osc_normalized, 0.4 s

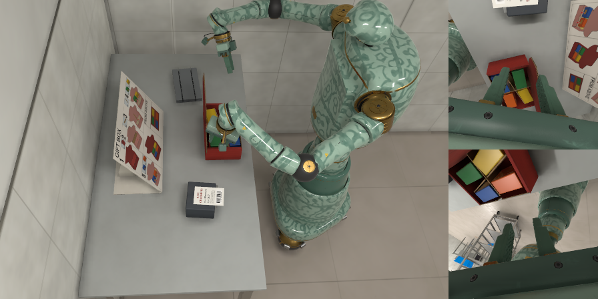R 491 -188 1086, -26 50 -83, -27 -86 -44, 30. L 568 217 1127, 14 -18 -97, 90 -38 20, 43. Base. Camera 671 1080 2352, -8 -56 -83, -100 7 5

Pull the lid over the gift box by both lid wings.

[0.174, -0.075, 0.009, 0.012, 0.271, -0.361, 0.45, 0.133, -0.130, -0.097, -0.186, 0.238, 0.337, 0.42, 0.000, 0.000, 0.000]
